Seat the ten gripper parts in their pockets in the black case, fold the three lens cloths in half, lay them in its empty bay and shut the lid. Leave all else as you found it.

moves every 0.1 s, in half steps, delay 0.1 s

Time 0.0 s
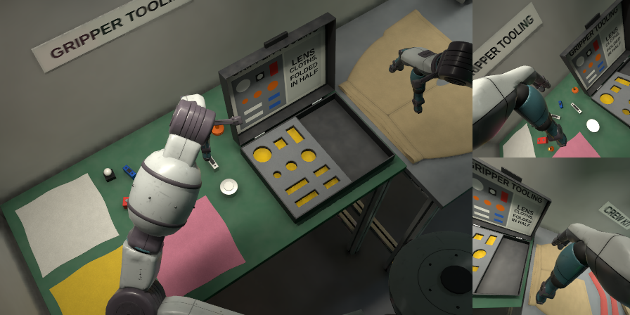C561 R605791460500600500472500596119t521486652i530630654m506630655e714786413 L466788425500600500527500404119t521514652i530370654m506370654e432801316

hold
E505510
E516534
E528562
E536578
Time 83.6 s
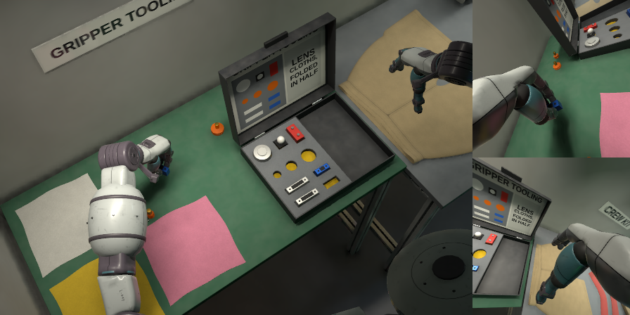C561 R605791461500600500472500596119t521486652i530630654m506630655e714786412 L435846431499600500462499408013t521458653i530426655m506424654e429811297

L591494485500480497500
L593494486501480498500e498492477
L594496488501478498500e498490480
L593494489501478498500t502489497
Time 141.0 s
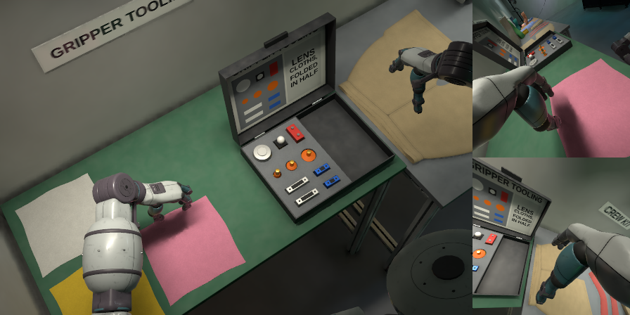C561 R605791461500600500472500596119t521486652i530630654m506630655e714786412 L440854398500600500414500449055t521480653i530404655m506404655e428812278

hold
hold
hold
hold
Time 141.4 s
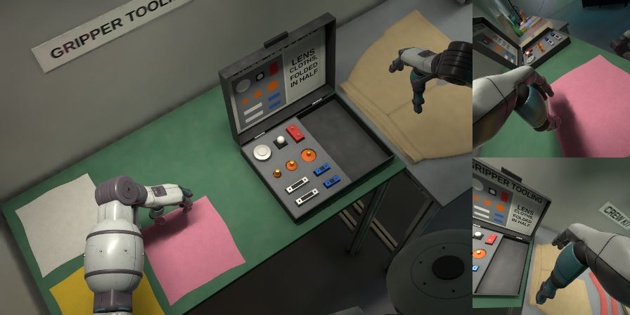C561 R605791460500600500472500596119t521486652i530630654m506630655e714786412 L440856398500600500414500449055t521480653i530404655m506404655e428813278

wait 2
R494504498499498502500
R482508493495498503500
R469514490492496506500
R455520485491494508500e487502510
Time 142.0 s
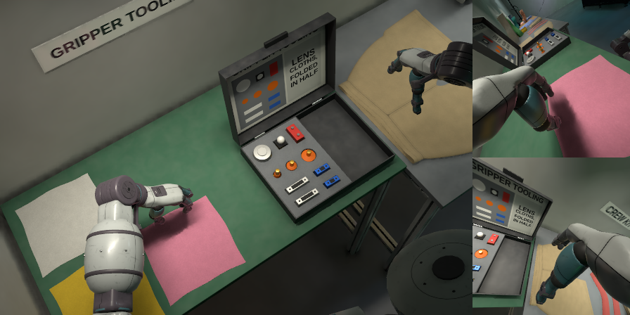C561 R603792459499600497471502596119t521486652i530630654m506630655e713786414 L440856398500600500414500449055t521480653i530404655m506404655e428813278

R444526479487492510500e484498510
R432530472481490513500e477502515
R423534464477490518500e472506518
R414536456473490519500e468506520
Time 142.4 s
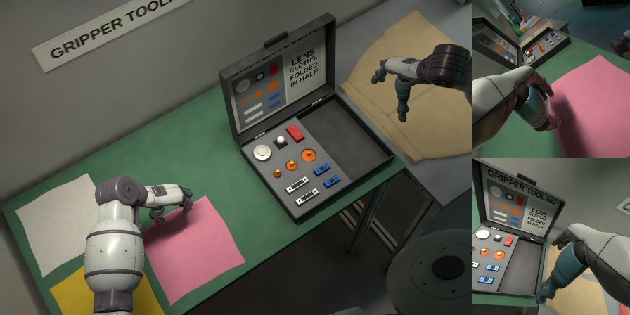C561 R588799453490598484464511593119t521486652i530630654m506630655e708787417 L440856398500600500414500449055t521480653i530404655m506404655e428813278

R403538447469490521500e462510523
R395540438465490523500e454514527
R390538428459490523500e454516527
R388534419455492525500e452516525
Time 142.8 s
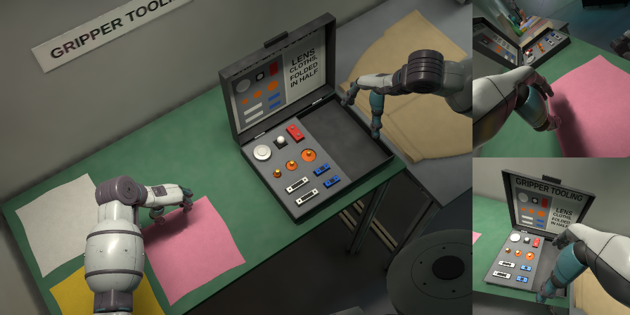C561 R569805441480591464456525586119t521486652i530630654m506630655e698788422 L440856398500600500414500449055t521480653i530404655m506404655e428812278

R386530412450496526500e447518526
R383524406442498525500e440526528
R383516404435500524500e437528528
R381512402431504523500e433532527
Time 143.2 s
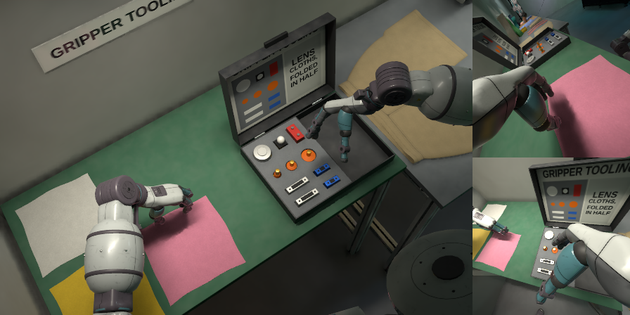C561 R545810421468567433447546571119t521486652i530630654m506630655e686792428 L440856398500600500414500449055t521480653i530404655m506404655e428813278

R383504404426508519500e430530524
R385498410423512514500e425536523
R385492419419516510500e425540521
R386496427415520504500e422544518
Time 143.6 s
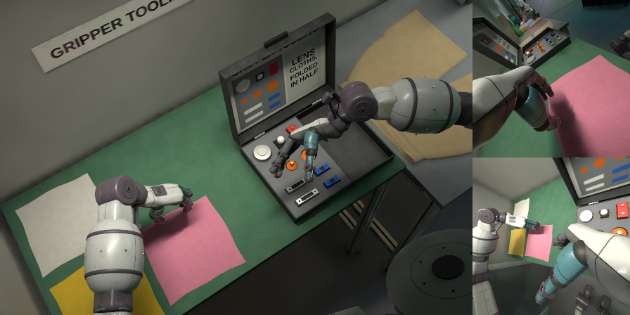C561 R520808401459521412444571543119t521486652i530630654m506630654e670799433 L440856398500600500414500449055t521480653i530404655m506404655e428813278

R383498440412524499500e417540514
R382504453409526494500e417546511
R383516465407528487500e415548507
R383528474407532479500e417548503
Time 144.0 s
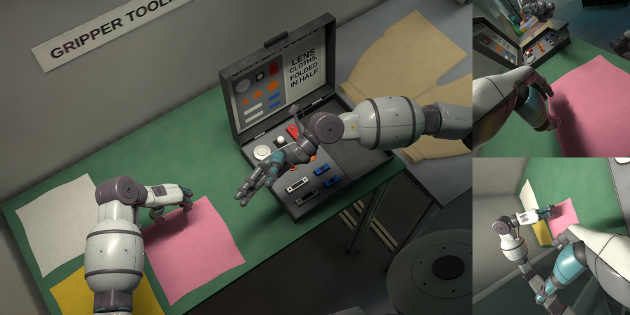C561 R492806389442463427451587495119t521486652i530630654m506630654e651808435 L440857398500600500414500449055t521480653i530404655m506404655e428813278

R385542484410534474500e418546499
R391558492411534469500e416546494
R401564500412536465500e421542491
R414566506413536461500e432534490
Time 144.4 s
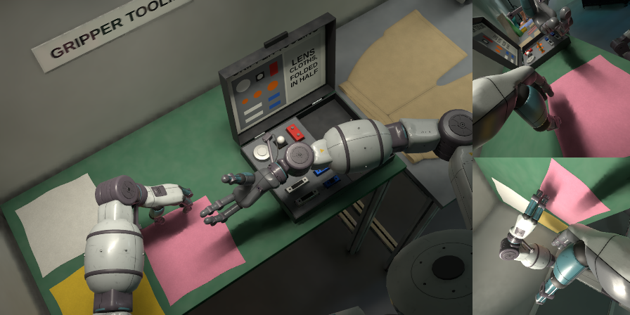C561 R470814388423445468461581455119t521486652i530630654m506630654e634818434 L440857398500600500414500449055t521480653i530404655m506404655e428813278

R430558514413538461500e445522490
R450548526414538459500e460512492
R466538534411540456500e471506494
R485522537413540461500e480500496
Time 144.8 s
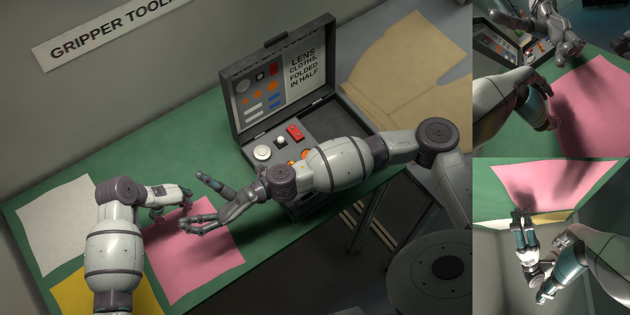C561 R456826395408466519464552423119t521486652i530630654m506630654e625822432 L440856398500600500414500449055t521480653i530404655m506404655e428813278

R503502539419538466500
R517492535421538467500
R528486529424536470500
R534488516426532469500e504484501
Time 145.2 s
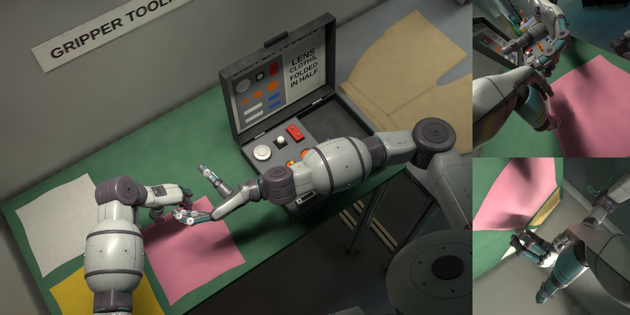C561 R459828404417516554447509416119t521486652i530630654m506630654e624819432 L440856398500600500414500449055t521480653i530404655m506404655e428813278

R537494503429530469500
R537498490433528467500
R536504478439526467500
R536506467445522466500e488488498
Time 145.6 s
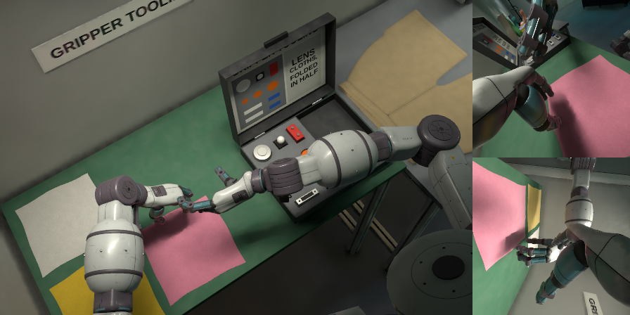C561 R467829404434554552432487428119t521486652i530630654m506630654e624815432 L440857398500600500414500449055t521480653i530404655m506404655e428813278

R535510459447520466500e484496497
R536512454452518464500e478494495
R534512453457516464500e478492495
R533510449462514465500e474494494
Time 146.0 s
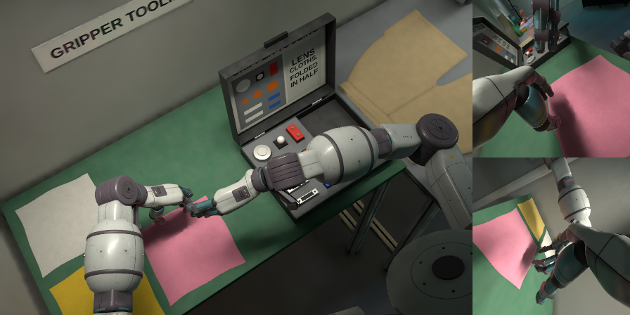C561 R475832394458584534419481445119t521486652i530630654m506630654e621814432 L440856398500600500414500449055t521480653i530404655m506404655e428812278

R533508449465512468500e478496495
R531504451470510470500e477496493
R529502456475508471500e477496493
R528502461478506473500e477498493
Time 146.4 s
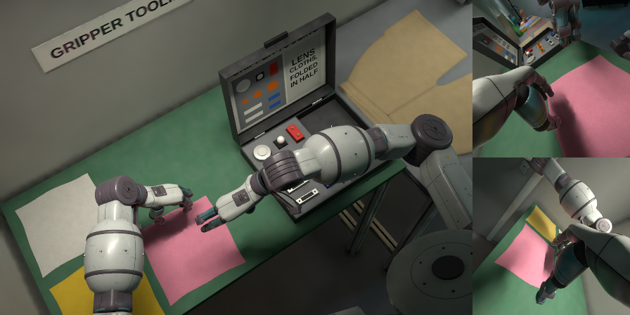C561 R483834383480597515411489455119t521486652i530630654m506630654e616814430 L440856398500600500414500449055t521480653i530404655m506404655e428812278

R523498467482504477500e481498495
R520496473486504483500
R517498477489502485500
R514500483492502488500
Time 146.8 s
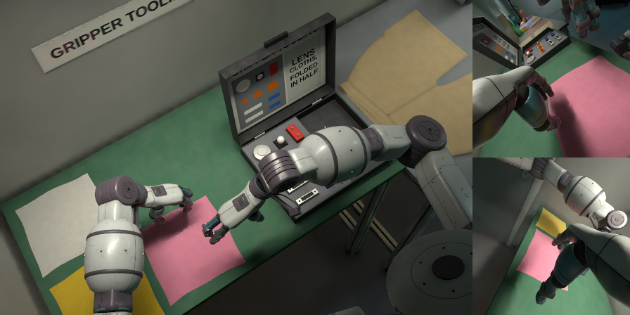C561 R489834375496600502409498459119t521486652i530630654m506630654e613813429 L440856398500600500414500449055t521480653i530404655m506404655e428813278

R509498489494502492500
hold
hold
R498502499
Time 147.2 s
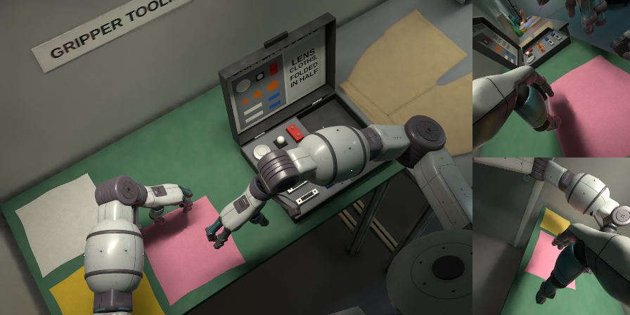C561 R491834373500600500408500460119t521486652i530630654m506630654e613813429 L440856398500600500414500449055t521480653i530404655m506404655e428813278

R488504493500498500500t500503501i500497501m500496500 L500502500
R477506483t500507501i500493501m500493500 L497506500
R464512475500496500500t500510501i500490501m500490500 L496508502
R459516471500496500500t500511500i500490500m500489500e462484486 L494508500
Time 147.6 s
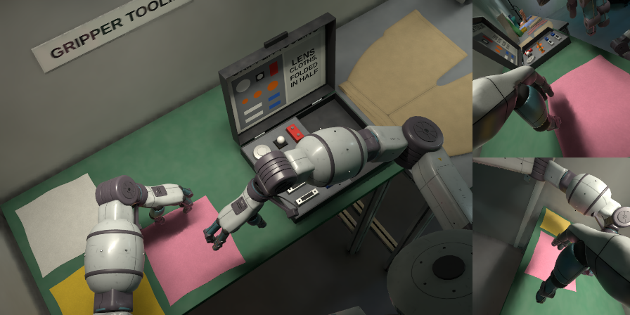C561 R488835371500600500409500459113t522491653i530624655m506625654e608813428 L439857398500600500414500449055t521480653i530404655m506404655e428813278

R458520470500494500500t500510500i500490500m500489500e465466486 L497508500
R461520472502494501500t500510500i500490500m500489500e472454487 L497508500
R464524472t500511500i500490500m500489500e475458487 L497508500
R465526476502496501500t500511500i500489500m500489500e479460488 L498510499
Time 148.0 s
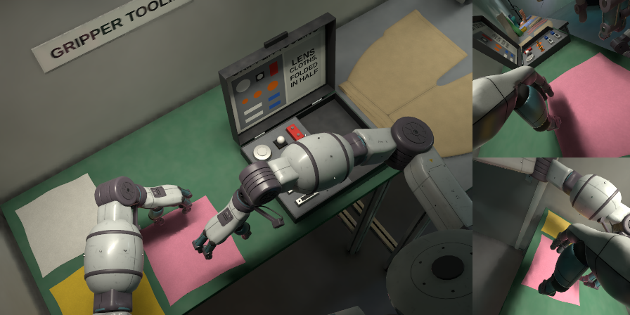C561 R479839365500600500411500455086t522504653i530611655m506611654e601805425 L439859398500600500414500449055t521480653i530404655m506404655e428813279

R470528477500496500500t500512500i500489500m500489500e478462486 L498512499
R470528477499496502500t500505500i500495500m500494500e476464485 L500510500
R471530481499496502500t500506500i500497500m500498500e476472485 L500510500
R473534482500494500500t500498500m500499500e473492485 L500508500
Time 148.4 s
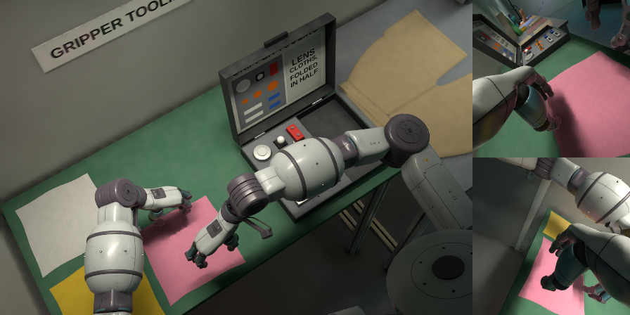C561 R471846360500600500412500452063t522516653i530600655m506600655e596798421 L439861398500600500414500449055t521480653i530404655m506404655e428813278

R474534484t500502500i500496500m500496500e476506488 L500508500
R476536482499496502500t500501500i500499500m500499500 L500510500
R478540486t500512499i500493499m500497499 L500510500
R481546489t500501500i500498500m500499500 L500510500
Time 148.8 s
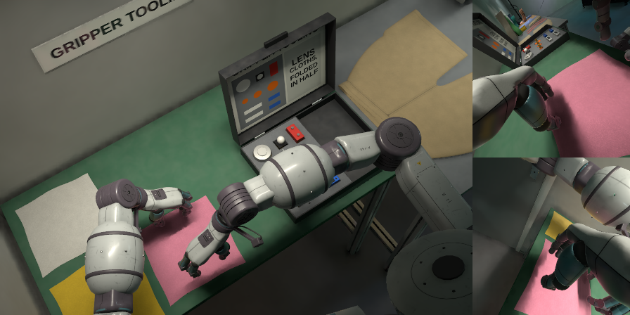C561 R467852357500600500413500450060t522518653i530597655m506598654e590801419 L438863398500600500414500449055t521480653i530404655m506404655e428813278

R486548491502498501500t500501500 L500510500
R494546495m500499500 L500510500
R498538499m500499500 L500506500
R500526500e499528502 L500504500
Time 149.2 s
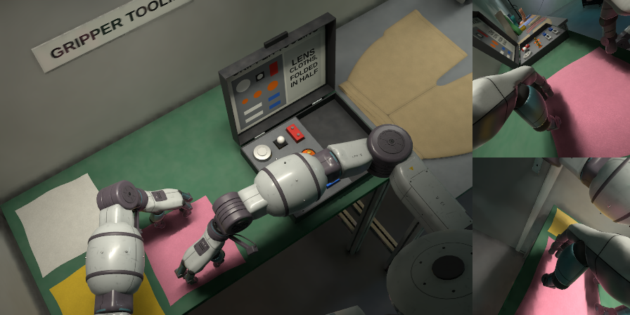C561 R465862355500600500414500449055t522520653i530595655m506596654e588807418 L438865398500600500414500449055t521480653i530404655m506404655e428814278

R500512500
hold
hold
hold
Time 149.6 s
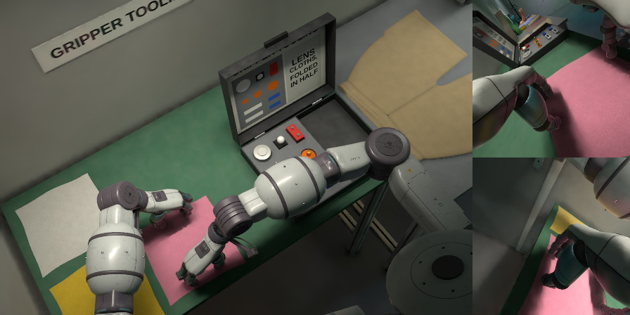C561 R464864355500600500414500449055t522520653i530595655m506596654e588809418 L438865398500600500414500449055t521480653i530404655m506404655e428814278

L500502500
R500502500 L500504500
R500506500 L500506500
R500506500 L500506500
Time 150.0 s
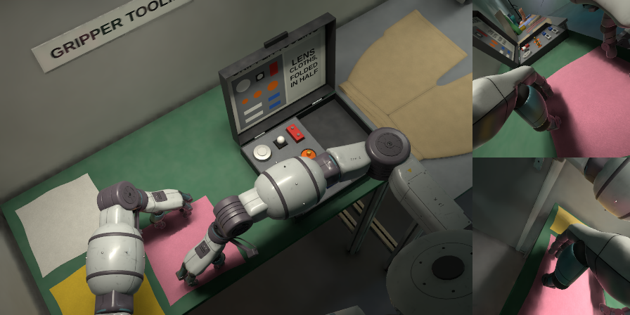C561 R464865355500600500414500449055t522520653i530595655m506596654e588810418 L438866398500600500414500449055t521480653i530404655m506404655e428814278

R500506500 L500506500
R500504500 L500504500
R500506500 L500504500
R500506500 L500506500
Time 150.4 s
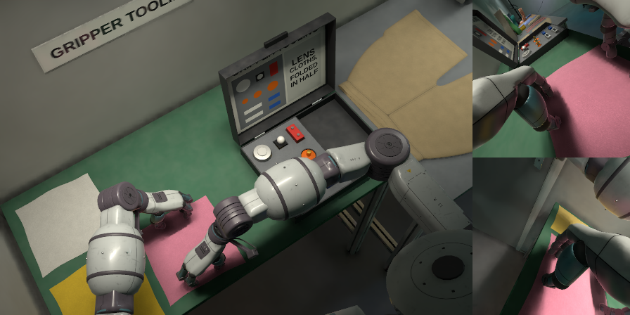C561 R465866355500600500414500449055t522520653i530595655m506596654e588810418 L438867398500600500414500449055t521480653i530404655m506404655e428814278

R500506500 L500506500
hold
hold
hold
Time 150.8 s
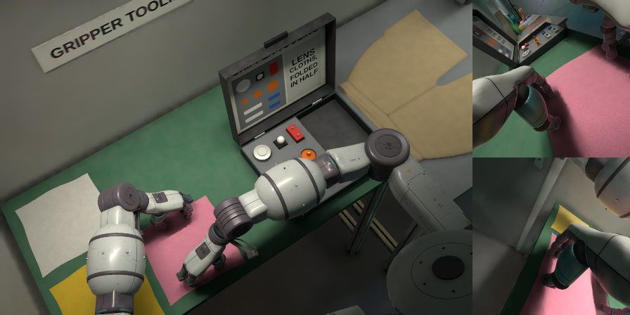C561 R465867355500600500414500449055t522520653i530595655m506596654e588811418 L438867398500600500414500449055t521480653i530404655m506404654e428815278

L500504500
R499504502
R499506502
R500506500
R500506500 L500506500
R500506500
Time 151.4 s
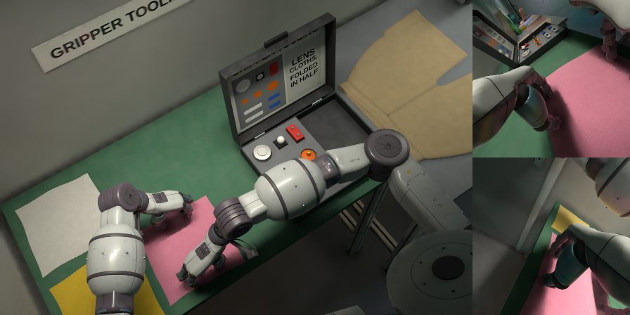C561 R465868355500600500414500449055t522520653i530595655m506596654e588811418 L439867398500600500414500449055t521480653i530404655m506404654e428815278

R499506502
hold
R500506500
Ri500501500 Lm500500501
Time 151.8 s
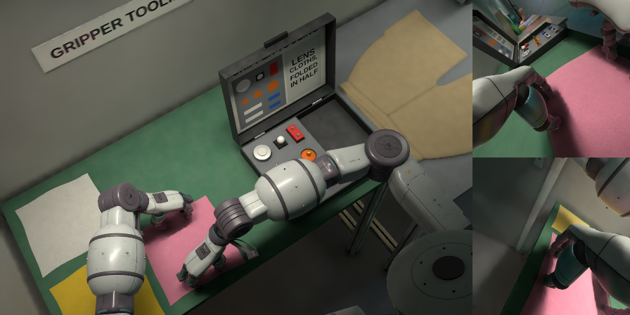C561 R465868355499600500414500449055t522521653i530595655m506596654e588812418 L439867398500600500414500449055t521480653i530405655m506405654e428815278

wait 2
Rt500503500i500496500m500497500 Lt500496500i500503500m500503500
Rt500505500i500495500m500495500 Lt500495500i500505500m500505500
Lt500495500
R499508502t500504500i500494500m500495500 L497506500t500495500i500505500m500501500
Rt500504500i500494500m500495500 Lt500495500i500505500
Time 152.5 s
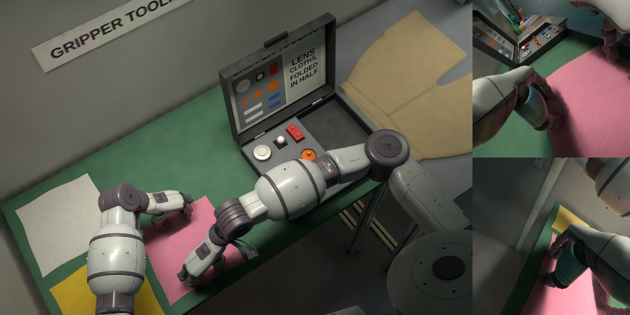C561 R464868355499600500414500449049t522523653i530594655m506590654e588812418 L439867398500600500414500449048t521476654i530410655m506406655e428815278

Rt500505500i500494500 Lt500495500i500505500
R502506501i500493499m500495500 Lt500495500i500505500
Rt500505500i500492499m500495500 Lt500494500i500506500
Rt500505500 Lt500494500i500501500
